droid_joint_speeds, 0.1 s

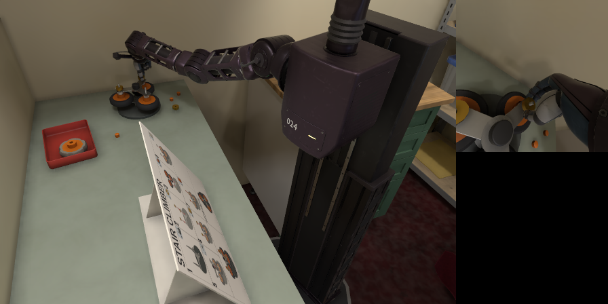R joints 6 61 51 44 -1 -76 53, 167 -778 105, 0 1 -100, -45 -89 -1, 18, tips 9 25 104, 20 55 105, 5 54 104, -8 34 51, -18 33 46. Torso joints 708. Base. Camera 629 372 746, -47 -60 -65, -80 61 2

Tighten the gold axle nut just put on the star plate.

[0.77, 0.21, -0.57, -0.76, -0.27, 0.07, 0.47, 0.96, -0.023, -0.091, 0.041, 0.015, 0.062, 0.019, 0.001, 0.048, 0.022, 0.000, 0.000, 0.000, 0.000, 0.000, 0.000, -0.001, 0.000, 0.000, 0.00]
